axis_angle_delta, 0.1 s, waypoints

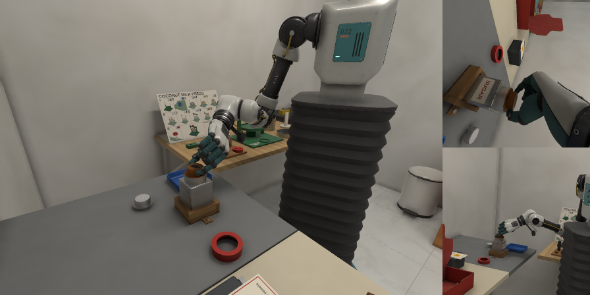R 478 -320 136, 64 -50 -58, 62 79 1, 26, tips 15 18 125, 15 76 126, 6 43 74, -10 40 66, -22 39 60. Camera 916 -34 387, -84 -41 -35, -44 90 1

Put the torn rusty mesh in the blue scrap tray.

position: -0.1 0.0 -0.2; gripper: 1.8; thumb: 0.0 0.7 0.0; index: 0.0 -0.7 0.0; middle: 0.0 0.0 -0.1; ring: 0.0 0.0 0.0; little: 0.0 0.0 0.0
